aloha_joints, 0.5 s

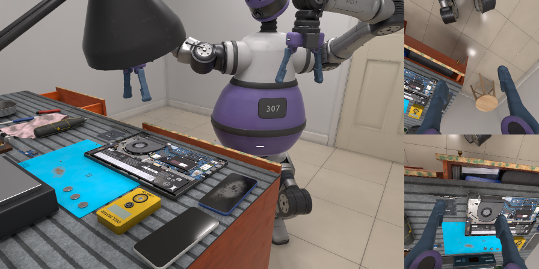R joints 43 121 -36 120 117 -82 64, 293 -504 894, 10 5 -99, 81 58 11, 100. L joints 118 3 -92 76 118 -96 75, 443 -45 968, 0 0 -100, 0 100 0, 100. Torso joints 37. Camera 1191 -418 1126, -92 13 -38, 13 99 1
[2.067, 0.047, -1.598, 1.325, 2.054, -1.684, 1.301, 1.00, 0.746, 2.113, -0.628, 2.090, 2.040, -1.431, 1.112, 1.00, 0.037]

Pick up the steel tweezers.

[2.067, 0.047, -1.598, 1.325, 2.054, -1.684, 1.301, 1.00, 1.092, 2.137, -0.992, 2.041, 2.008, -1.416, 1.783, 1.00, 0.037]
